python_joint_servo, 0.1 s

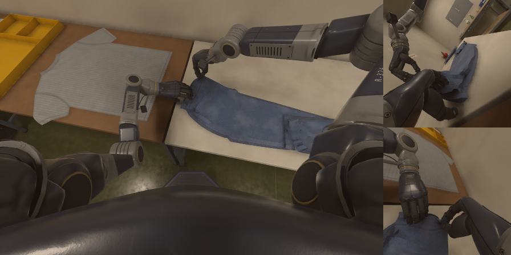R joints 26 99 -114 82 91 -31 18, 568 -38 966, 0 0 -100, 74 68 0, 0, tips 16 37 125, 22 52 126, 9 52 127, -12 47 122, -28 49 109. L joints 4 28 1 59 70 -90 -109, 515 38 858, 20 -55 -81, 16 84 -52, 63, tips 15 -8 124, 21 -86 125, 4 -86 125, -12 -86 122, -27 -88 109. Torso joints 621. Base. Head 0 66. Camera 94 0 1458, 40 0 -91, 0 -100 0
right.servo_j([0.451, 1.719, -1.995, 1.440, 1.586, -0.543, 0.309])
right.gripper.move(0.000)
right.move_thumb(0.016, 0.037, 0.125)
right.move_index(0.022, 0.052, 0.126)
right.move_middle(0.009, 0.052, 0.127)
right.move_ring(-0.012, 0.047, 0.122)
right.move_little(-0.028, 0.049, 0.109)
left.servo_j([0.072, 0.495, 0.020, 1.025, 1.221, -1.575, -1.907])
left.gripper.move(0.063)
left.move_thumb(0.015, -0.008, 0.124)
left.move_index(0.021, -0.086, 0.125)
left.move_middle(0.004, -0.086, 0.125)
left.move_ring(-0.012, -0.086, 0.122)
left.move_little(-0.027, -0.088, 0.109)
torso.move(0.621)
base.move(0.000, 0.000, 0.000)
head.move(0.000, 1.152)

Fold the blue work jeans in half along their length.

right.servo_j([0.452, 1.720, -1.994, 1.440, 1.587, -0.544, 0.307])
right.move_thumb(0.021, 0.075, 0.104)
right.move_index(0.019, 0.031, 0.115)
right.move_middle(0.005, 0.039, 0.120)
left.servo_j([0.076, 0.572, 0.017, 0.882, 1.255, -1.631, -1.999])
left.move_little(-0.028, -0.088, 0.110)
